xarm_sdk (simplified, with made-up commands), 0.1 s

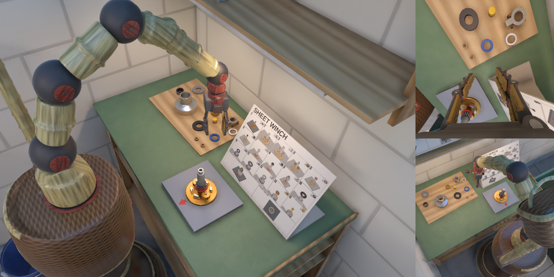R 616 68 140, 0 -1 -100, 95 -33 0, 57. Base. Camera 128 -777 1104, 33 61 -72, 88 -47 0
arm.set_servo_cartesian([615.8, 68.0, 140.1, -179.9, 0.6, 70.9])
arm.set_gripper_position(370)
base.move(0.0, 0.0, 0.0)

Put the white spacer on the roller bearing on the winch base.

arm.set_servo_cartesian([664.4, 93.8, 141.1, -180.1, 0.1, 70.9])
